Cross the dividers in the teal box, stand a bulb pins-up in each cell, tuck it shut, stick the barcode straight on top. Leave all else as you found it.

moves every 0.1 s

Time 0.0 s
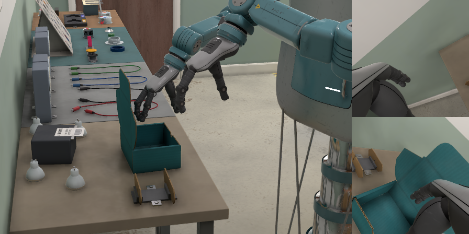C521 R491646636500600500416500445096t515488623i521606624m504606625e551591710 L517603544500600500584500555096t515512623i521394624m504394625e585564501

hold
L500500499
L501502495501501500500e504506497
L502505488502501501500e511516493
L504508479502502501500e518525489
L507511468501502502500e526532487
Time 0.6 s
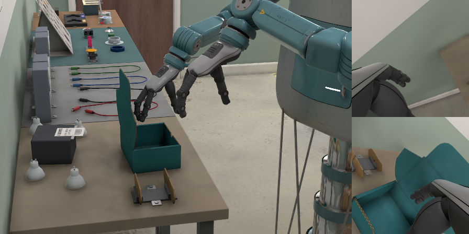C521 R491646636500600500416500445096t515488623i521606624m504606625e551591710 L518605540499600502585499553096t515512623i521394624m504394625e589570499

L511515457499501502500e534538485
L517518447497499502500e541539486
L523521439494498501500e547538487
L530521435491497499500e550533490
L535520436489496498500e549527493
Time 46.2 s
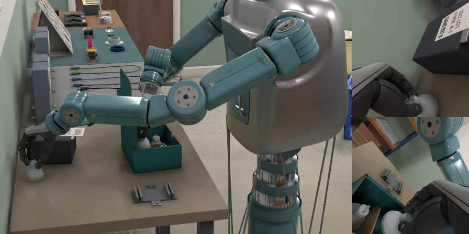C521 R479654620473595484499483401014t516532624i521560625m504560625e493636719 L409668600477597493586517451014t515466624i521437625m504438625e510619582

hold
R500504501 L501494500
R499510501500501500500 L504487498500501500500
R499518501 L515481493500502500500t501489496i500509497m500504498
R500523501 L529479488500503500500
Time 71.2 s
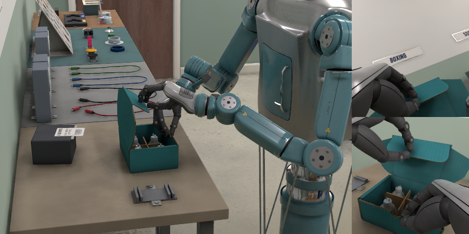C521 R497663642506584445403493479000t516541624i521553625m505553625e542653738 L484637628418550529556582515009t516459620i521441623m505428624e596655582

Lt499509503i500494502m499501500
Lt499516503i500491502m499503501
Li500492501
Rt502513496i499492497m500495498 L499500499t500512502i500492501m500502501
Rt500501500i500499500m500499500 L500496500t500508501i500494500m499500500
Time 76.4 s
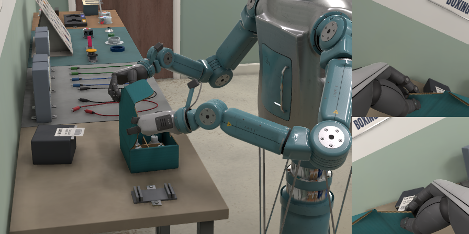C521 R462641658493543410400500507000t515539624i521550624m505554626e539650745 L478641599449543574582500557000t516459624i527450624m505444625e591636555

R505501497499519500500 L503500505500481501500
R507502497499519500500e528518465 L504500506501481500500
R509502497500519500500t504523490e525513469 L506500507501481500500
R510502496500520499500e522510471 L506501508500481501500t503475489i492515493
R510502496500520499500e519507472 L506501509500481501500e500522543
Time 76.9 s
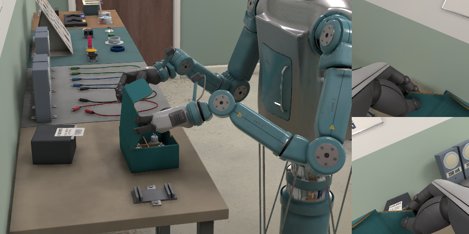C521 R464641658463542417409500541000t514540623i520551624m504555626e552658730 L480641601426542553558500581000t516459624i527449625m505443626e593651574

R512503494500519500500m501486493e519506472 L508501511500480500500t504476489i493516492m499511494e499519545
R514503492500518500500e517504473 L509502514500481499500e498516546
R517503490500517499500e514502475 L509502517500483499500e497511539
R518502487500516499500e510500477 L509503519500484500500e494506529
R517502484500513500500e504499480 L507503522500487500500i501517492e491502521
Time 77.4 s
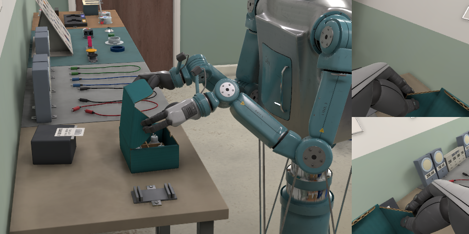C521 R470642656440542432425500566000t515540623i521552624m506554626e560660717 L484641605414542528532500595000t514458623i518447625m503443625e592658594

R515501483500511500500e500498483 L506503522500489499500e489500516
R513502486500508500500e498498488 L505504518500492499500e491499512
R511503491500505500500e499499493 L504504514500495499500i498520491m501507496e494500507
R507503494500502499500e500500497 L502503510501498499500e497500504
L500502506
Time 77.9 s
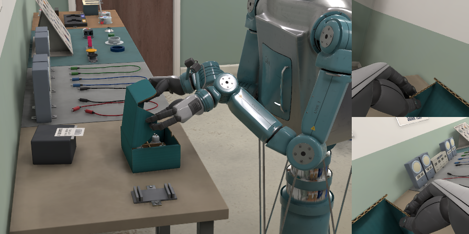C521 R475642652429541443437500578000t517539624i520552624m506552625e560659712 L487642612410542513514500599000t517459624i522446626m504446624e589658599

hold
R502502496
hold
Rt501520492i500489496m499490494 L500502505t501479491i498518492m501504498
Rt500517493i500491496m499491494 L501504507500503499500t501482492i498516493e500499494
R504503496t500516494i500492497m499492495 L504507509500504499500t500484494i498515494m500503499e501498488
R506505495500497500500t500515494i499493497e499501507 L508511510500504499500t500485494i499514494m500502499e502498484
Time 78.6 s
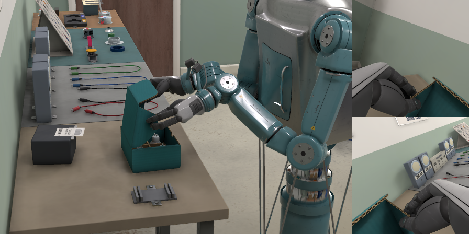C521 R476643652429542444438500578000t517539624i522553625m505552625e561659712 L488643613410541513515500599000t518459624i522445626m505446624e589658597

R510509496t499514495m499493496e496502513 L510514510e505499486
R512513498t500513495e495501517 L510517509t500486495
R513517499i499493498e495501519 L510519508t499487495
R513520499t500512496i499493498e498501518 L509521508500503497500
R511521499m501494497e502502513 L506521507m500502499
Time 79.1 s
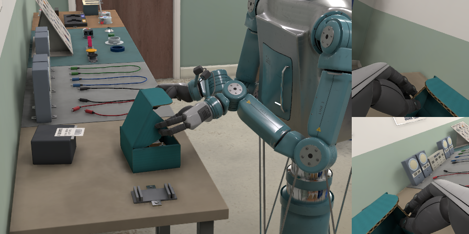C521 R482649653428540443437499578000t516539624i522554625m504552625e559660720 L494649615409540514515501599000t516460624i523444626m505446624e594658593

R508519499 L503518506t501487495
R505515498 L500514505t502486495
Li497514495
R501506497501498498500t500512496 Lt503486495m500501500
hold
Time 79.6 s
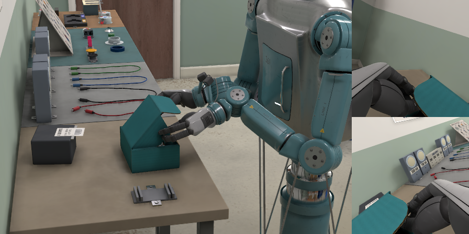C521 R484653653429541443437500578000t516539624i522555625m505552625e561660723 L495653615410540514516500599000t515461624i522445626m505446624e596659592

hold
Rt500510497i499494498m500494497
Rt500504499i500497499m500498499
R499503498t500499500i500501500m500501500
R499503498t500499500i500501500
Rt500498500i500502500m500502500
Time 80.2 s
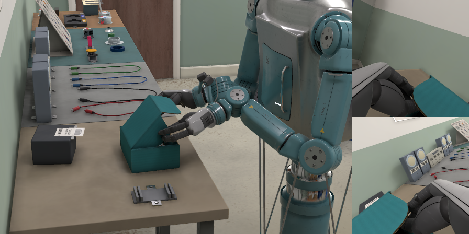C521 R485653653430541442437500577003t516537624i522556626m505553625e561660723 L495653615410541514516500599000t515461624i521445626m505446624e596659593

Rt500498500i500502500m500503500
Rt500496500i500504500m500506500
Rt500492500i500509499m500511500
Ri499509499
Rt499495500i499508499
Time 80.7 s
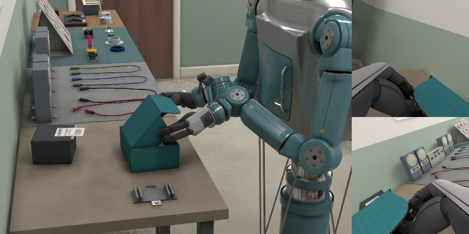C521 R485654652430542442436500577019t516530624i522565625m505563625e561660723 L495653615410541514516500599000t515461624i521445626m505446624e596659593

Ri499503500
Ri500499501
Ri500497501
hold
R500500501 Lt504486495m499500500
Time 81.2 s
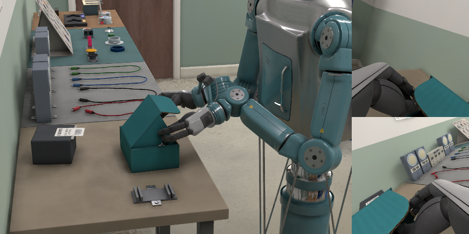C521 R484654652430542442436500577023t515528624i521566626m505566625e561660723 L495653616410541515516500599000t515460624i521445626m505446624e596659593

R501499501 L499505501
R502499502 L500505499
R503499502500499500500 L500504499
R503500502500498500500
R505499504500495500500 Lm501502499
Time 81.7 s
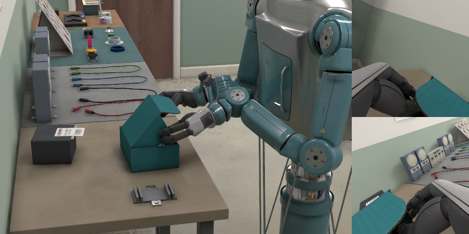C521 R486653653431542441435500576023t515528624i521565626m505566625e562660724 L495653615410541515517500599000t516461624i521446626m504446624e597658592

R508497506500491500500t500499500i500502500m500501500
R510496509500486500500t500493500i500507500m500507500
R511495512500483499500t500488500i500513500m500512500
R506491517503482498500t500487500i500513500m500513500e486488547
R497485520505482498500e474481547
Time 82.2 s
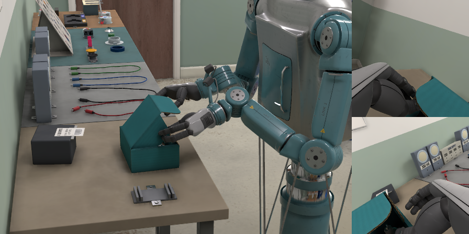C521 R491651658448544427418500558043t515518625i521576626m505576625e560658742 L495653615410541515517500599000t516461625i521446626m505447624e597658592

R489478516506482498500e465477540
R486473509506482497500e459475529
R485471500507482497500e456474517
R487472492507482497500e456474507
R491476482506482497500e459477497
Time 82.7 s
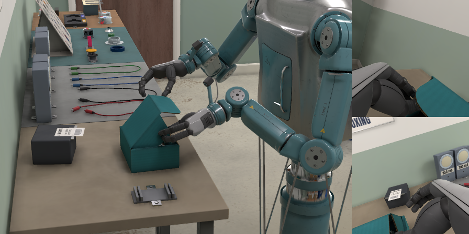C521 R485638661476555420404499528051t515514624i521580626m504580625e539645755 L495653615410541515517500599000t516461625i521446626m505447624e597658592

R496482475506483496500e463481488
R500487470506482496500e468483483
R503491469506482497500e471485480
R504494468506482497500e474486478
R505496468507482497500e477486476
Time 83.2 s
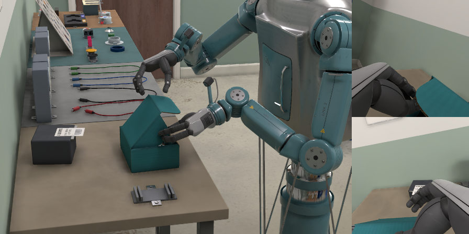C521 R487632646505564424400503497052t515514624i521580626m504580625e522636747 L495653615410541515517500599000t516461625i521446626m505447624e597658592

R505500470506483497500e481487478
R505507475505485497500 Lt503487496i499511496m500501500
R503512484504489498500 Lt501495499i499505499
R501514492503493499500i500499500 Lt500501500i500499500m500499500
R501513498501496502500
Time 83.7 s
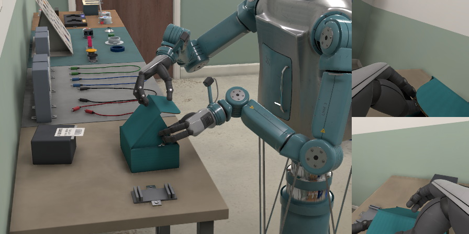C521 R489635635525570433404509474052t515514624i521580626m504580625e516632739 L495653615410541515517500599001t516462625i521445626m505447624e597658592

R501509500499499505500t500501500i500498500m500499500 L499502501t500501500i500498500m500497500
R503507501497500509500 L501501501t500502500i500498500m500497500
R504508502496500513500 L502500500t500505499i500495499m500495500
R505509502495500516500t500501500 L503500500t499509500i500488499m500490501
R506511502495501517500t500502500i500499500 L503499500500501500500i500491499m500492501
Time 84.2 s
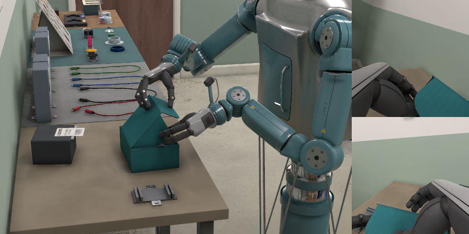C521 R490639636512570430404489472050t515515625i521578626m505580625e522637743 L496653615411542516518500598012t516467624i521439626m505441624e597658591

R506512502495501518500t500504500i500497500m499498500 L505499500500504500500t499505500i500495500
R506512501495500519500t500507499i500495499 L507498499500507500500
R505512501495500519500 L511497498500511500500m500499500
R504513501495500518500t499508499i500495499m500495499 L514496499500515500500i500501500
R503514501495500518500t499508499i500495499e529516505 L514494494496514499500e514486463
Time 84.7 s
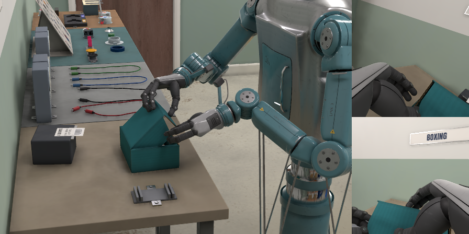C521 R492644636490563423414456475043t517519624i521575625m504579625e535646747 L501652615414542530533500595021t513471624i521434626m505435625e604656582

R503514501495501518500t499508499i500494499m500494499e531517502 L511493488490511499500t502502500
R502513501495501517500t499509498i500493499m500495499e533518497 L508494483486508498500t503502500
R501511501495500516500t499509498i500493499m500495499 L506495480484507498500t501501500
R501509500497500512500t499509498i500493499m500495499 L505494480484506499500
R500507500498501508500t499506499m500496500 L504495482485505499500t499499500
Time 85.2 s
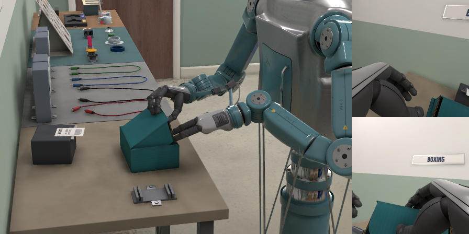C521 R493648636474551418430431480030t517527623i521570624m504573624e550654747 L506649607421552531547521586022t516472624i521435625m505435625e608647565

R499504500499501504500t499502500i499496500 L503497486489503499500
R499503500t498499501i499498501m500499501 L502498491493502499500
Rt499498501i500499501 L501499495
Rt499498501i500501500 L500500498499501500500
Rt499497501m500501500
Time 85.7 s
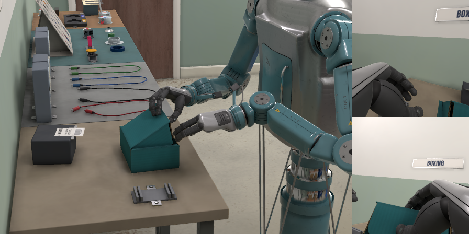C521 R493649636471549418433429481030t517525624i521569625m504572625e553655745 L507648602422556528551530581021t515471624i521435625m505435625e609643560

R498502500
Rt498498500i500501500
Rt498498500
R499503500499500502500
R500505501499500504500
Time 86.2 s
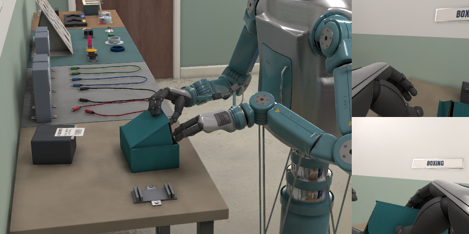C521 R493650637470548418434427481035t517522624i521571625m504574625e554656745 L507648602422556528551530581021t515471624i521435625m505435625e609643560

R501507501498501506500t498498500i500502500m500501500
R502510502498501507500t498495500i500505500m500503500
R502510502500501503500t498493500i500507500m500505500
R502506501502500496500t498493500i500507500m500505500
R502502501503500489500t498494500m499503500 L499500500
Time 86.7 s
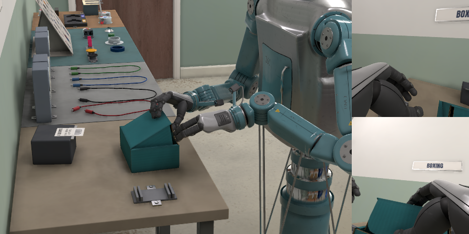C521 R495653637469548418435426482049t516515624i521579625m505580625e561658743 L507648602422556528551530581021t515471624i521435625m505435625e609643560

R503502501504500484500t498495500i500502500m499501500
R504504501505500482500e466484517
R505506502505500481500e469485513
R505510502505500483500m499500500e477488508
R504513501505500485500t500507500i500497500m500498500
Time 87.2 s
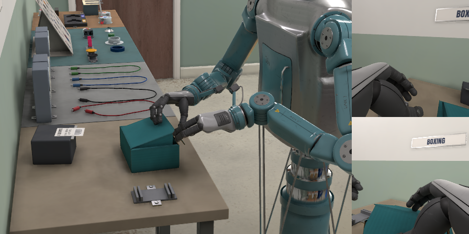C521 R498656638486561422416451477056t514511624i521580625m504583625e547651750 L507648602422556528551530581021t515471624i521435625m505435625e609643560

R503513501504500489500t501509500i500496500m500497500
R503512501502500493500 Li500501500m500501500
R502511500501500496500t500498500i500502500 L499500500500501499500t500496500i500505500m500504500
R502510500m499495499 L498500499501503498500
Rm499493499 L496500498502506496500t500496500i500506500m500505500
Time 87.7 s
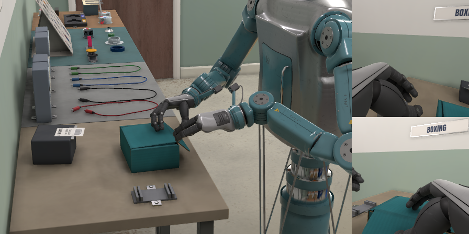C521 R499660639491564424412459476052t515516625i521579625m506586626e545650751 L506648602424557530553529580016t515469624i521438626m505438625e609642559

R500507499m498491499 L494500498502510493500t500496500i500506500m500505500
R500502499m498489499 L492500497503513491500i500506500m500505500
R500497499t500501500i500499500m498495500 L491500497504514490500t500496500i500506500m500505500
R496488499502502500500t500507500i500493500m498492500 L490500497504515489500t500496500i500506500m500505500e488469476
R491480499504506502500t500512500i500488500m499489500 L491499497503515489500t500496500m500505500e487469478
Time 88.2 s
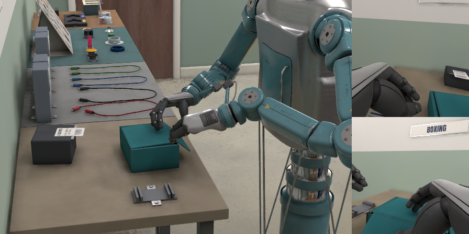C521 R498657639489566426412459477046t515517625i521576625m504580625e544650750 L502649602445566550575513565002t515463624i521447626m505446625e604631548

R482475498506510504500t500511500i500488500m500488500 L491500497503515490500t500496500m500505500e488471481
R472479498508512505500t500504500i500495500m500488500 L491501498503516491500t500496500i500502499
R465483497509513506500t500504500i500497500m500495500 L490500498503517492500t500496500
R462489497509514507500t500500499i500499500m501500500e483497471 L490500498503518493500t500499499i500502499
R461493497509514507500t501506498i500495499m500500499 L489500498502518495500t500495498i499505498m500502499
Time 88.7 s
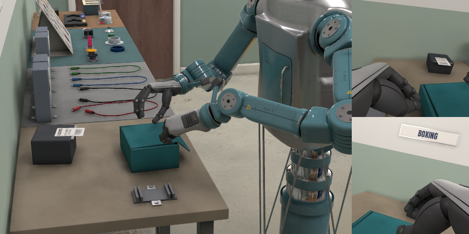C521 R481649638466573441413452490028t515526624i521567625m504569625e536650738 L498649601473570566592499539000t515460624i522449626m505450625e597617541

R461496497509514507500t500502500i500499500m500498500 L489501499502518496500t501492497i499507498m500503499
R460499497509514506500t500504500i500498500 L489501500501518497500t501493498i499505498m500502499
R461503496509514506500t501507499i500496499m500497499 L489500500500519499500t501497499i500503499m500501500
R461505496509514507500t500499500i500501500m500499500e488492470 L489500500500519501500
R461506496510514507500 L489501501500519503500
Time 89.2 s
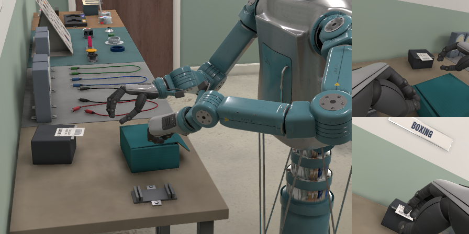C521 R461650637447576462417444502018t516532623i521563624m504566625e530647722 L494649601495570572599496511000t515459624i521450625m505451625e587612541

R461507496510514507500 L490501501500518504500
R461509496509514506500 L490500501500518505500
R464509497508513506500 L491500502500517505500
R467509497507511506500 L491501502499516505500
R475509497506508504500e491483476 L493500501499513504500
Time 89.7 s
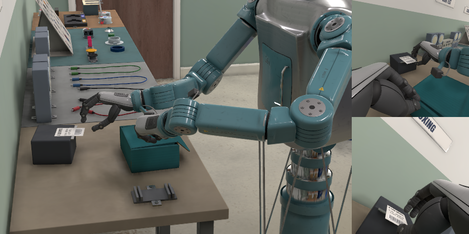C521 R440654636432573491426433511024t515527624i521566625m504567625e525640704 L489649602513570570597505477000t515460624i522450625m505451625e577616547

R485508498504506503500e492486484 L496500501500508503500
R493504500e495492492 L498500501500504502500
hold
R499500500500500500500
hold
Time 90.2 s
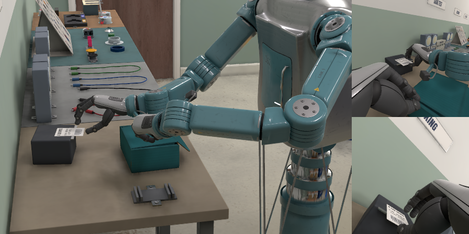C521 R436656636431572495428431513024t515527624i521566625m504567625e523636700 L488649602515571569596507472000t515460624i522450625m505451625e574617549

hold
R505496501500498500500t500495500i500505500m500505500 Lt500498500i499502500m500499500
R511491502499496500500t500489500i500511500m500510500 Lt500506501i500493501m499491501
R522486502497493501500t500484500i500516500m500515500 Lt500517501i500483502m499479502
R534483502495490502500t500482500i500518500m500517500 Lt500523500i501478500m500479500
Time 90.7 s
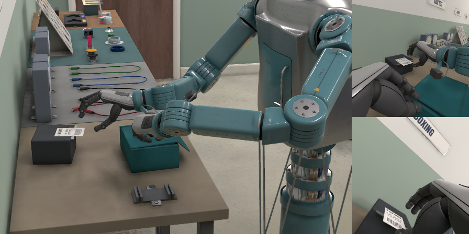C521 R443651636431571488428431509048t515516624i521579625m504578625e524639705 L488649602515571569596507472014t515469625i521440627m504438627e574617549

R545484501495488502500t500481500i500518500m500518500e511518534 L501500501499498500500i500479499m500485499
R551487501495487502500t500484500i500515500m500516500e512517534 L502501502498496499500m500489499
R553489500494486502500e514515532 L504502503497493498500
R553492500494486501500e516514530 L504503505495490498500
R554493499494486501500e516511528 L505502506495489498500
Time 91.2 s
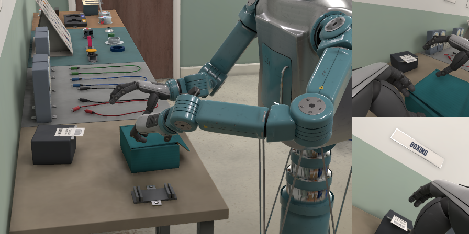C521 R467645636434567467429430500084t515497624i521596625m504596625e531648722 L489650603510574567598504481044t515483624i521423625m504424626e577616547

R554496499494486502500e517510527 L505503507495488498500
R553502499494485502500e518509527 L505503506495488498500
R552508499494486502500e520509526 L505502507494488498500
R547513499495487502500e519507523 L505502507494488498500
R540517498495488502500e518505520 L505502507495488498500
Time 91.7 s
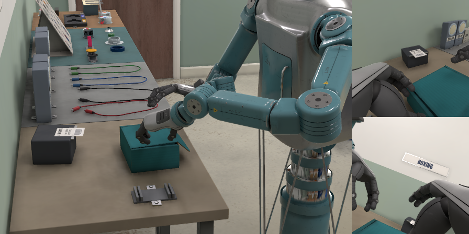C521 R497648635443559443433426489085t515497624i521596625m504597625e541653736 L492652607498580559600499504045t515483624i521423625m504423626e580612543

R532519497496490501500e515503517 L505503506495488497500e499498500
R525520497496491501500e512502513 L504503506495488497500
R518520497497493501500e508501510 L504503507495488498500
R512519497498494500500e505501507 L505504507495488498500
R505519497498494500500 L504504507495488498500
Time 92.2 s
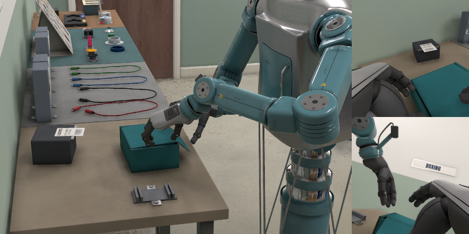C521 R508657633451555432436424484085t515497624i521596625m504597625e546654742 L494654610490586550596496526045t515483624i521423625m504423626e579613544

R500519497498495501500 L503506507495489498500
R496516497498496501500 L501509507496492498500
R495512497498496500500 L500510505498495499500
R496507499 L499507503499498500500
R498503500 L500503501
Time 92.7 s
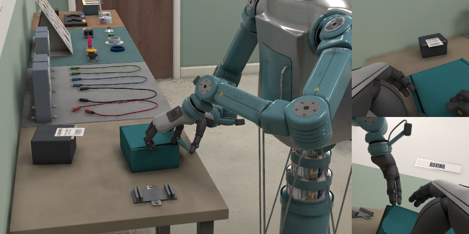C521 R506664631455553427438423483085t515497624i521596625m504597625e546653743 L494658612486588545593496536045t515483624i521423625m504423626e576617548

hold
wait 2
R498500499 L500502500
R495501498 L500505499
R493501498 L499507499
R492499497 L499506499
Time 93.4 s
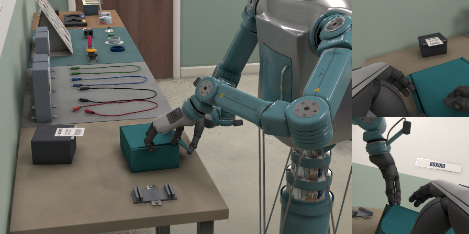C521 R505664631455553428438424483085t515497624i521596625m504597625e545653742 L494659612486588545593496536046t516484624i521423625m504423626e577618548

R493493498 L500506500
R495487499 L500506500t499498500
R497482500
R498480499t500502501e490495501 Lt498498500
R498479499t500502501
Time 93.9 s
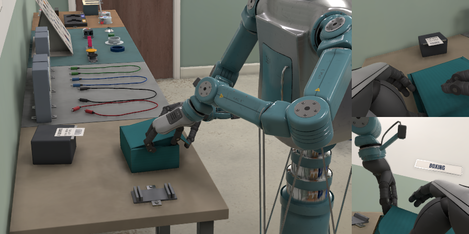C521 R503658630455553428438424483086t515495624i521596625m504597625e542652742 L494659612487588546593496536046t517485624i521423625m504423626e577618548

R497478499 Lt497497501
R497477499t500503501
R496477499 Lt496497500
R495478499t500504500
R494480499 Lt496497500
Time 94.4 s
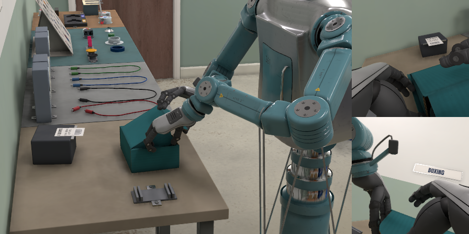C521 R501645630456553428438424482086t515496625i521596625m504597625e538650741 L494659612487588546593495536046t516484625i521423625m504423626e577618548

R494483498
R496487498t500502500e490495498 Lt496496500
R497493499
Lt496496499
R499500500
Lt496496499
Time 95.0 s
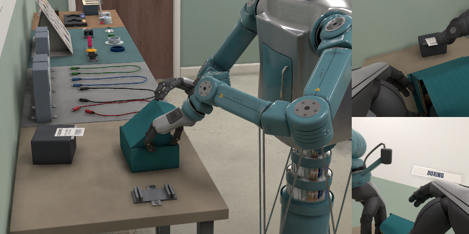C521 R500640629455553428438424483084t515498624i521596625m504597625e534648740 L494659612487588546593495536045t516484624i521423625m504423626e577618548

Rt500500501
R501501501500499498500t500501500i500494500m500495500 Lt495496499
R505503504501499495500t500501500i500488500m500489500
R506502507501499490500t500499500i500487500m500488500
R504501508501499485500i500488500m500488500
R500498508501499483500t500504500i500499500m500501500 Lt497496500
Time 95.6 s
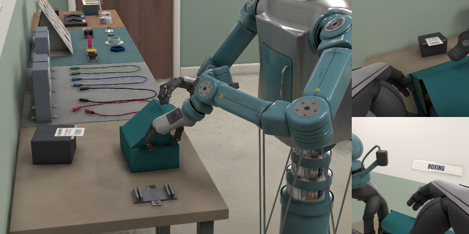C521 R502640632464559428428433481072t515497625i521583625m504585625e534647743 L494659612487588546593496536044t514483624i521423625m504423626e577618548

R496497507502498482500t500515501i500496500m500500499
R493496507502498481500t500503500m500496500
R491496506501498481500t500504499m500495500e480483504
R489497505501498482500t500506499m500495500 Lt498497500
R486498504502498482500t500509499
